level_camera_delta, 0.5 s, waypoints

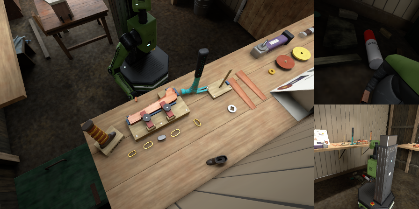R -173 1549 640, 18 98 1, 9 -1 -100, 7, tips 15 32 124, 15 63 125, 6 44 63, -10 42 56. Base. Camera 1623, -1 90 43, 100 1 0

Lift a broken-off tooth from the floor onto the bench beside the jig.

R524397481497483526493t501510497i501491497m500500500r500500500 B500500500
